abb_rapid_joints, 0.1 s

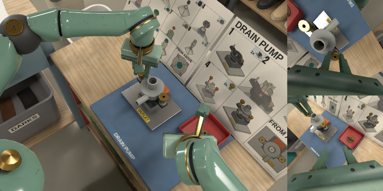R joints 121 50 -86 127 -120 85 20, 512 -118 198, 44 33 -84, 60 -80 0, 50. L joints 124 17 -108 66 -101 102 -145, 635 112 137, 0 -1 -100, -35 94 -1, 25. Torso joints 180. Base. Camera 255 -184 831, 40 30 -87, 62 -78 2
T_ROB_R: MoveAbsJ [120.9,49.7,-86.4,127.2,-120.4,84.6,20.0], vmax, fine, tool0;
T_ROB_R: g_MoveTo 49.8;
T_ROB_L: MoveAbsJ [123.6,16.6,-107.9,66.4,-101.0,102.5,-144.9], vmax, fine, tool0;
T_ROB_L: g_MoveTo 25.2;
Set_torso [179.9];
Set_base [0.0,0.0,0.0];

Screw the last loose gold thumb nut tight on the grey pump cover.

T_ROB_L: MoveAbsJ [123.7,17.0,-107.7,66.9,-101.1,102.1,-144.5], vmax, fine, tool0;
T_ROB_L: g_MoveTo 36.2;
